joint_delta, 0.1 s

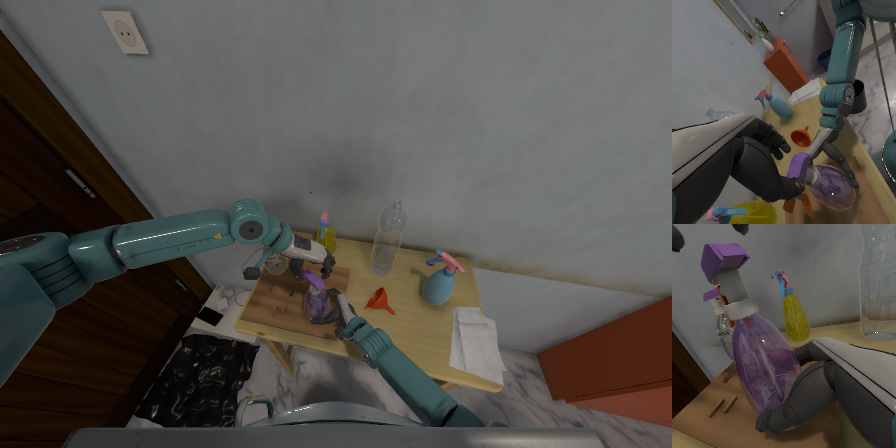R joints 4 3 -38 67 6 -2 68, 404 53 59, 18 83 -53, 98 -21 0, 72, tips 16 4 126, 23 92 127, 7 90 125. L joints 67 38 -85 104 -100 49 161, 404 58 250, 0 0 -100, -17 99 0, 40, tips 15 -19 124, 21 -74 126, 4 -74 125. Torso joints 484. Base. Head 0 46. Camera 104 0 743, 70 0 -72, 0 -100 0

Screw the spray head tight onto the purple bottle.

R500499500497500502500485t501518500i500496501m499488499 L455504546526421519586499t500500500i500500500m500500500 T501 B500500500
